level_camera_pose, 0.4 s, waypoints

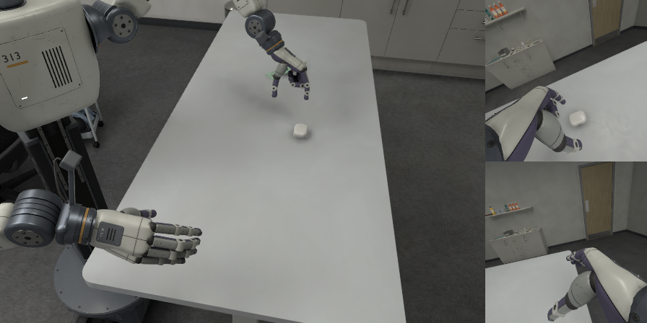R -127 550 427, 56 61 56, 79 -20 -58, 96, tips 15 -12 123, 21 106 124, 4 106 125, -13 107 122, -28 104 102. L 149 610 965, -2 95 -31, -98 3 18, 55, tips 15 1 124, 15 -94 125, 7 -44 74, -10 -40 66, -21 -39 60. Base. Camera 745, 0 68 74, 100 -1 0
R468637357556561556579480442096t500500500i500500500m500500500r500500500l500500500 L537653491498595469402503518055t500500500i500500500m500500500r500500500l500500500 B500500500

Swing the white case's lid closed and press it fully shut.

done
